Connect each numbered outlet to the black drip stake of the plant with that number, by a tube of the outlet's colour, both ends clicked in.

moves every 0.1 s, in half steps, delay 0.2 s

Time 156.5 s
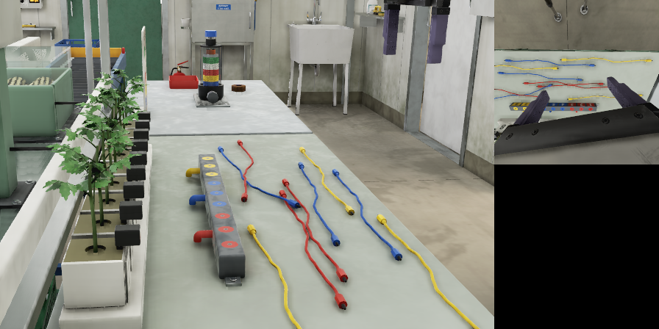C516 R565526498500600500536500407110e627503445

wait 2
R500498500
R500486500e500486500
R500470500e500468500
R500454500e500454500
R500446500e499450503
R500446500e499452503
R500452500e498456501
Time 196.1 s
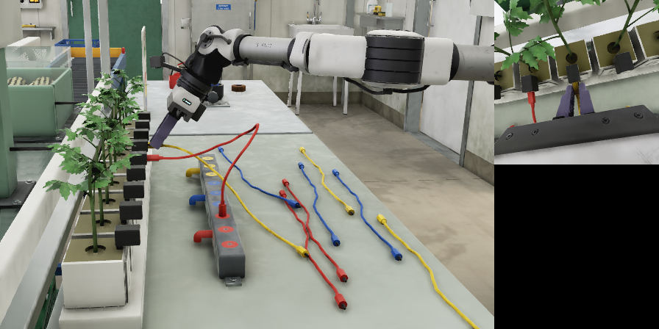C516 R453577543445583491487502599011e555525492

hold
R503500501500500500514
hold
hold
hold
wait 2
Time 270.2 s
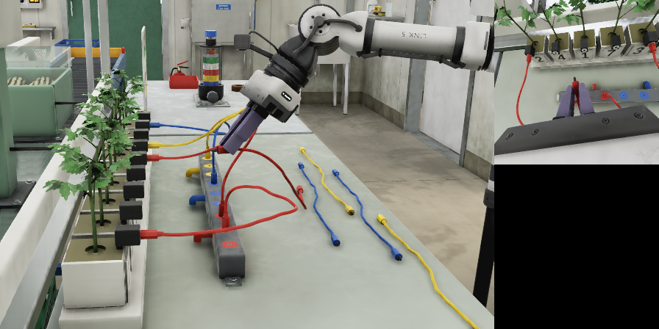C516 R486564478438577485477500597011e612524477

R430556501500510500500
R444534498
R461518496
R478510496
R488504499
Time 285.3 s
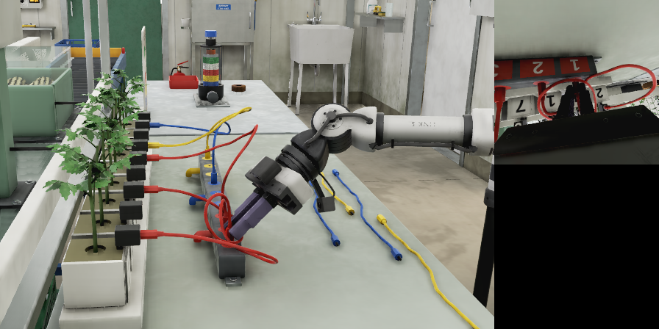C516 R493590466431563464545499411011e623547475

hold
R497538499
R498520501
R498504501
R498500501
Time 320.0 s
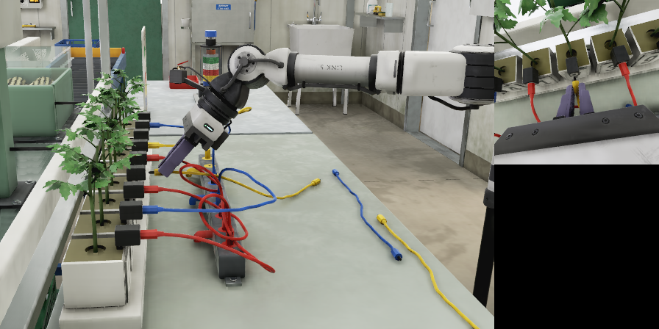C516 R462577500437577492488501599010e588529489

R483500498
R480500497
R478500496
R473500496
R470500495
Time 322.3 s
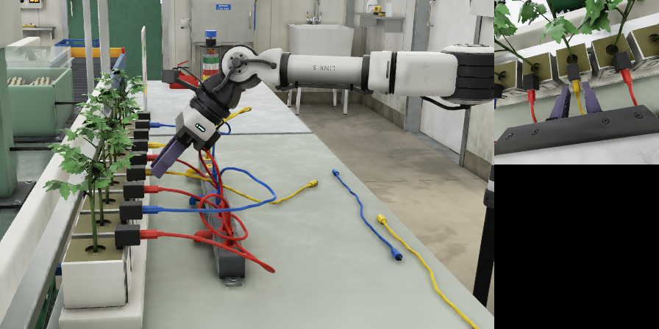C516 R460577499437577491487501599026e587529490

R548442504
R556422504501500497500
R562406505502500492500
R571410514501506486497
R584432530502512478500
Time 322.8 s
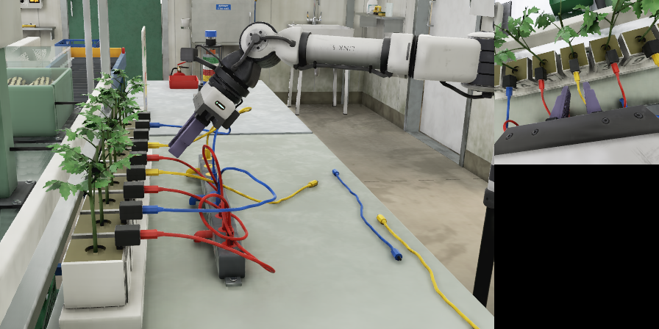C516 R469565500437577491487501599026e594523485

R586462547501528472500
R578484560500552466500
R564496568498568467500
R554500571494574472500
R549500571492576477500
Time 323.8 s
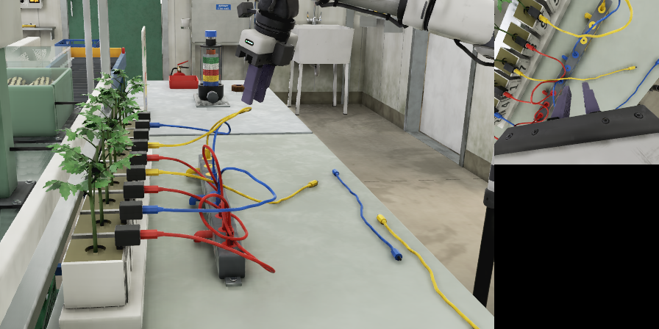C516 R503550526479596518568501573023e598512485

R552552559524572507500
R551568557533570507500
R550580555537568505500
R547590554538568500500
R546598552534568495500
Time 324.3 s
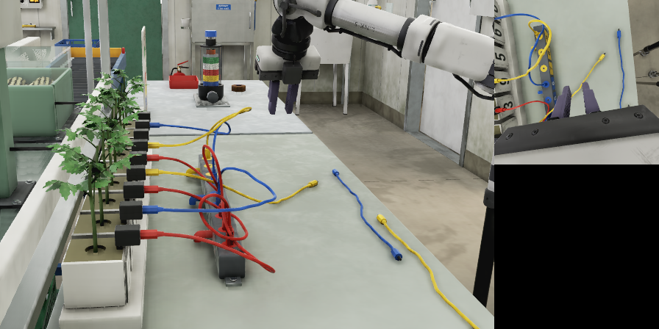C516 R517560543495591541599499515023e599528482

R543604552526568493500
R538600545516562496500
R531588536508550498500
R522570524502536499500
R513552516497526499500
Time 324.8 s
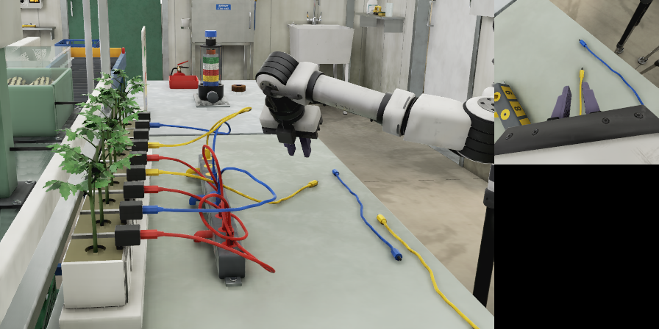C516 R528585556528577557590500456023e594553488

R507534510498516501500
R503520505498508501500
R501510502500504500500
R500504500
R500502500
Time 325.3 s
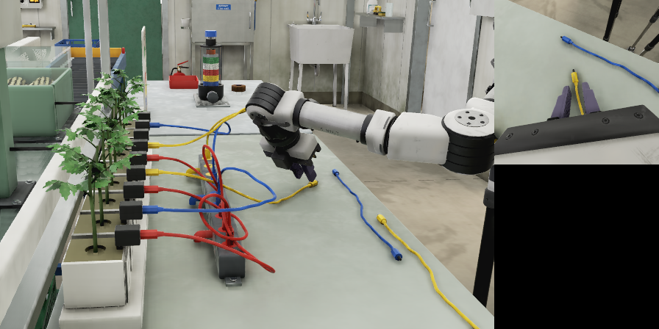C516 R532597560541577550578500437023e590558492

hold
hold
R504500507
R507502512500498500500
R512504518498496501500
R515508524498496501500
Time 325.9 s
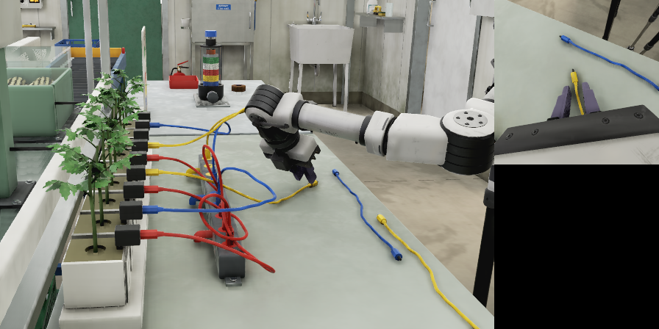C516 R532598561541576550577500437023e590558493

R514516522500496500500
R511522517
R506522508
R502516504
hold
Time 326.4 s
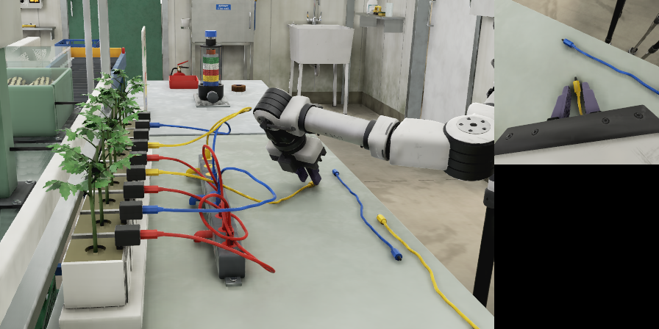C516 R536602566539577551579499439023e592561492

hold
R500502500500500500478
hold
hold
hold
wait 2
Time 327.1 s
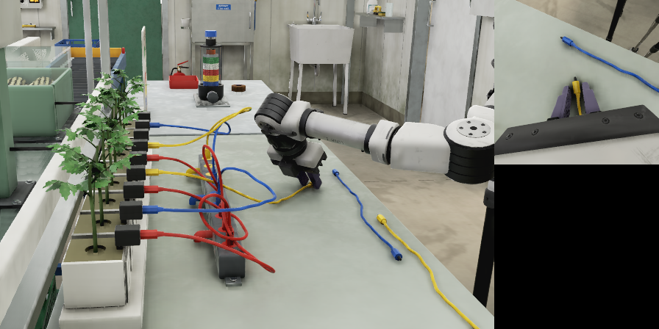C516 R536603566539577551579500439020e592562492

hold
hold
R502484492496502502500
R502462483491504505500
R490432478481506515500
R474412477470510525500
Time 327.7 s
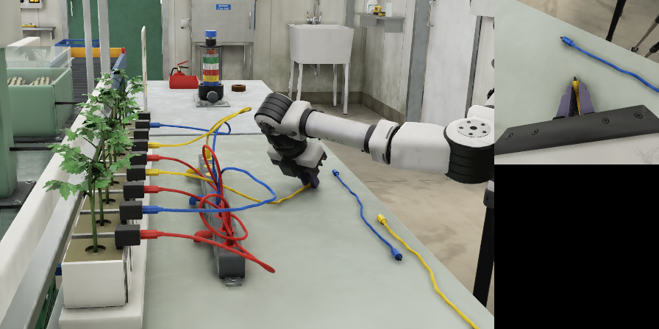C516 R536602566539577550579499439011e592561492

R450406486456518537500
R426408497446522547500
R411416507443522555500
R406426507445522559500
R405436505449522561500
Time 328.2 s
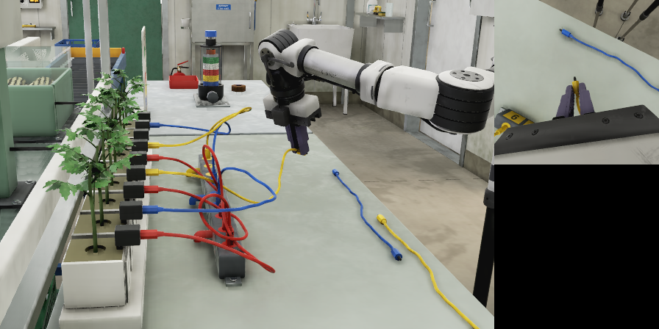C516 R526581561520596519571499430011e583538493

R404446504450524563500
R401458497452524567500
R400476488456522567500
R409524474463518558500
R423570466473516546500
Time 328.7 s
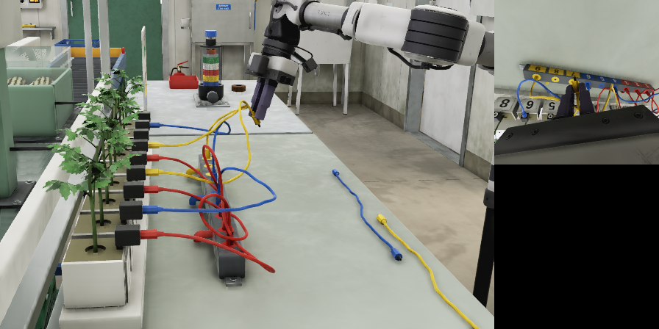C516 R501565563465590475556499417011e574514504

R443592469483510532500e494554492
R463586477492506518500
R478568485
R487550489
R494530494
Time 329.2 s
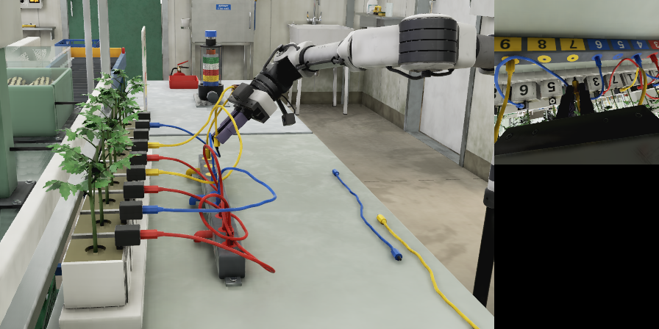C516 R483580556432564464546499411011e572522505

R499516498
hold
hold
R499502498
hold
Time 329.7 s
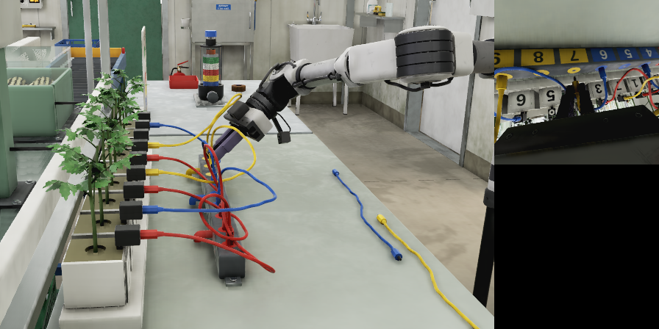C516 R481585556432564464546499411011e572524505

hold
hold
R502508499
R502514499
R502516499
R500512500
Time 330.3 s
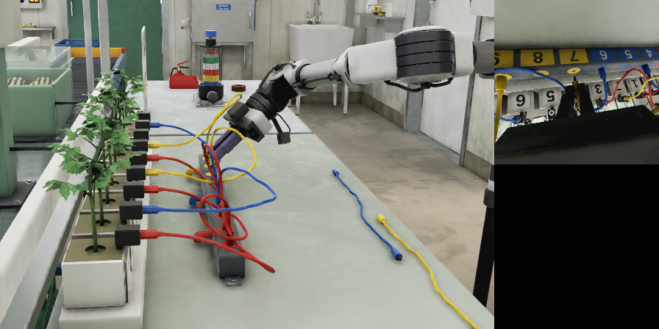C516 R481586555432564464546499411011e572525505

R500512500
R500514500
R500518500
R500524500
R500530500
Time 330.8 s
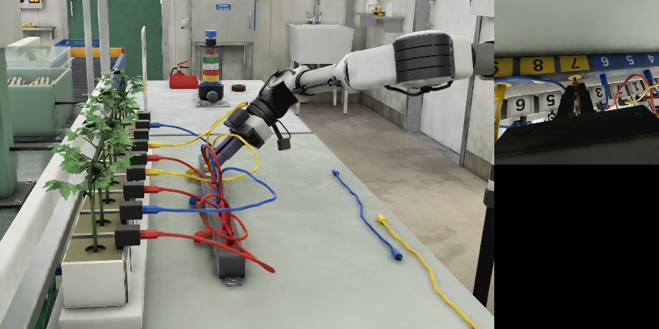C516 R481589555432564464546499411011e572526505

R500534500
R500536500
R500536500
hold
R500532500
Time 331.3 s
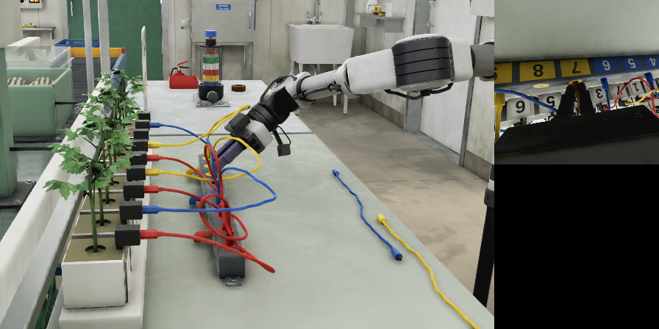C516 R481591555430562464546499411011e571528505

R502518499
R503502501
R503498501
hold
hold
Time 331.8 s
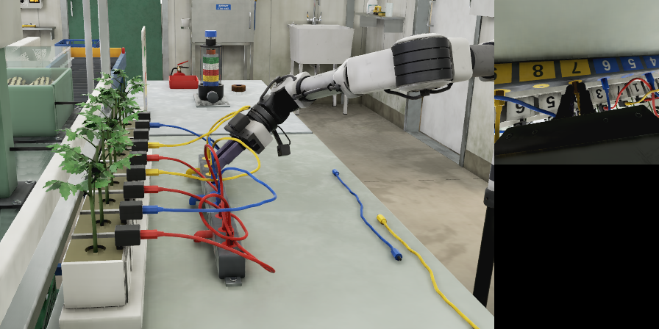C516 R481591555431563464546499411011e571527505

R500498500500500500500
hold
hold
hold
R500500500
hold
hold
hold
R500500500500500500514
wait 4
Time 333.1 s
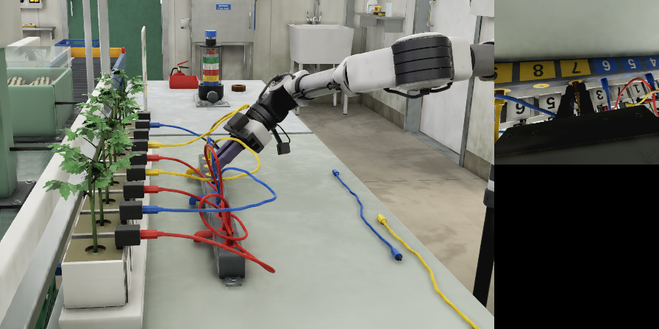C516 R481591555432564464546499411011e571527505

hold
R504500503
R519496510
R537492519
R560484531499498498500
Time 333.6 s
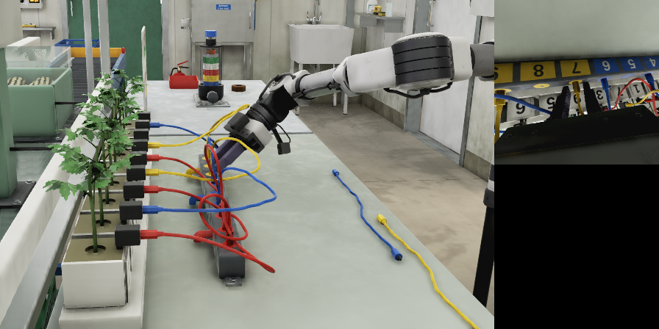C516 R482591556432564464546499411025e571527505

R579478542501498497500
R594466552503494494500
R603454545508488489497e501482502
R614436523516480480500e515486485
R623416488522476481500e545486449
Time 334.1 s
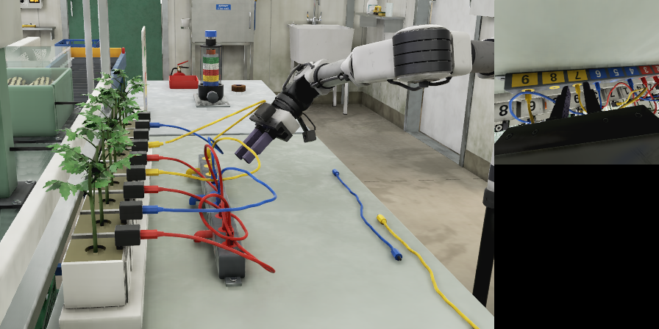C516 R501588564444574462552496415025e571523506

R612432438532468467500e575478424
R580470407543462454500e593484416
R571482396548460454500e608502413
R580480396552460457500e613530419
R585488396555462459500e621548426
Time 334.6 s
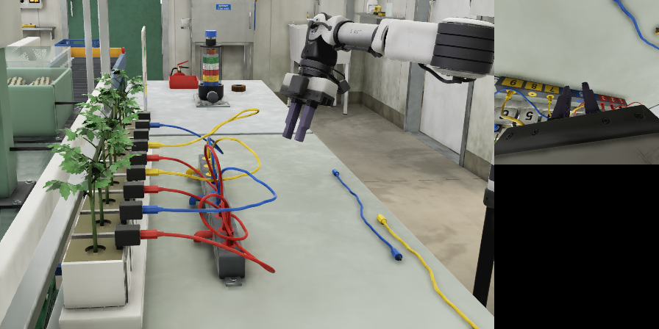C516 R524574552476593473572499430022e584519493

R580500396557466463500e632530436
R579508397557468467500e634534449
R580512396556470470500e623554463
R580520396557472474500e617558476
R576530400556470477500e615546486
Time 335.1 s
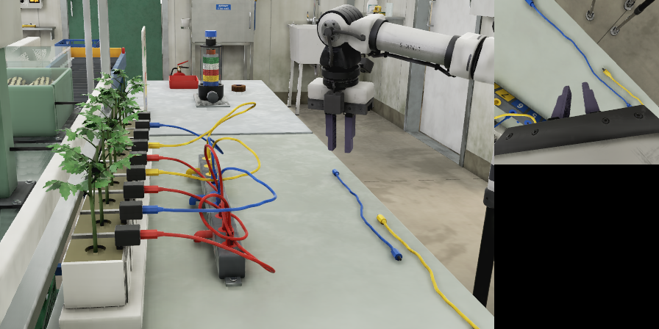C516 R548573523512596525591499458022e623531473

R573544411551460484500e616554497
R565558431540454490500e610566507
R540572474523454497500
R513576511508458498500
R498562526500470500500
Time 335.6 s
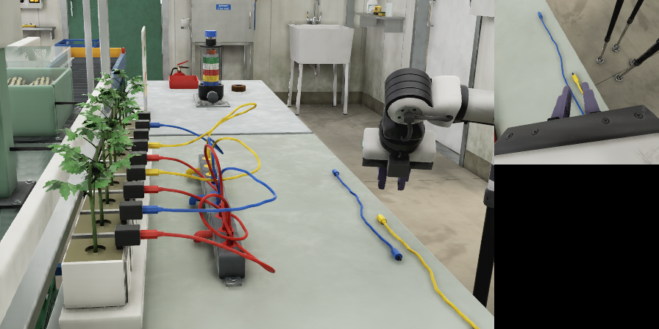C516 R565586504506577564600499492022e652547473

R493542522499482498500
R494524514500490500500
R498512508500494500500
R499504503
R501502502
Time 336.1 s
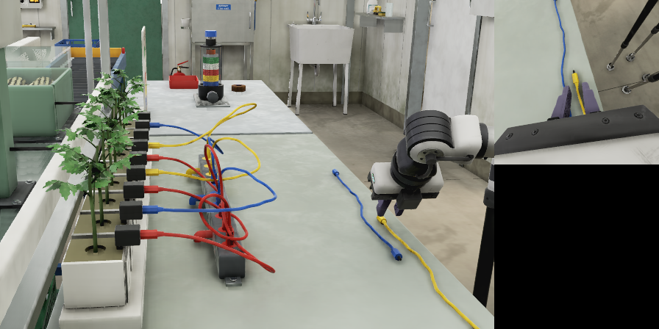C516 R564596509495576565600499509022e657553475

hold
R500500500
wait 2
R498502505498498501500
R498504513
R496508522498496501500
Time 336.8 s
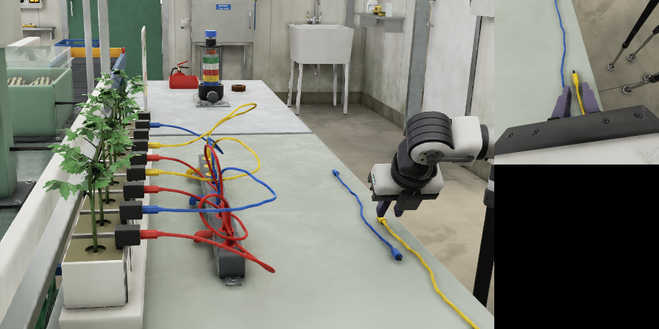C516 R564597509495576564600499509022e658554475

R495514525500496500500
R496520522500496500500
R498524517
R498522510
R499516503
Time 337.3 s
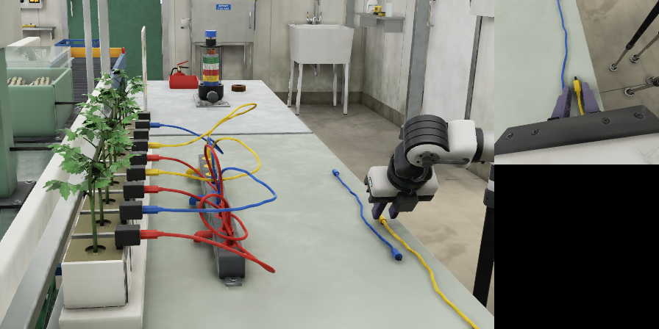C516 R563601515492577564599500512022e658556476

R500508500
hold
R500502500500500500478
hold
hold
hold
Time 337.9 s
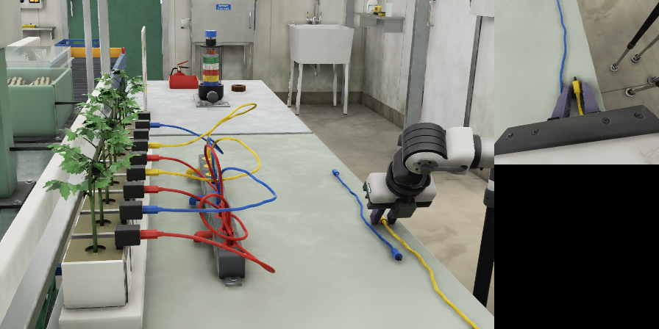C516 R563603515492577564599500512022e658557476

hold
hold
R498484505500496500500
R496464514500492500500
R489440531500484500500
R481430549500476500500
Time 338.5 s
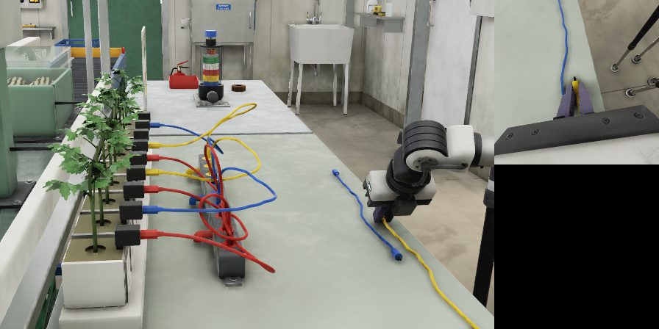C516 R562599516490577563599500515010e659556476

R471430577500472500500
R463438599500470500500
R458450613500472500500
R456458617503472501500
R455464619503474501500
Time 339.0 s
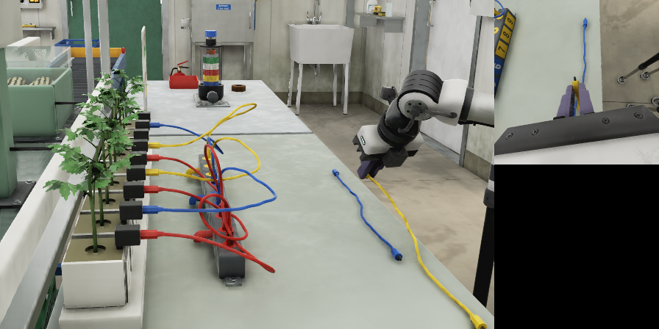C516 R555583537476578558592500538010e654547473

R453468620501474502500e403460493
R452470623500472500500e382452500
R451474624500470500500e365450511
R450478622501468502500e353450526
R447478621501464502500e343458546
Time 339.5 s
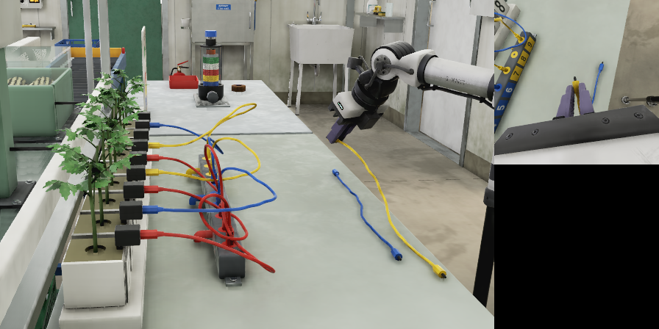C516 R544575565464578552582500558011e634538472

R435480616501460502500e333468569
R422482608499456503500
R405486594498456501500
R394488582500454500500
R386490570501454502500
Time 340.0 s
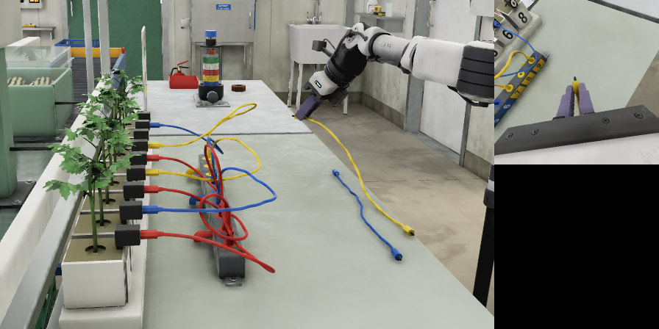C516 R525570597447577534554500584011e585527491

R380494560499454503500
R375498546498452501500
R370504533498452501500
R367510519498456501500
R366516508498460501500
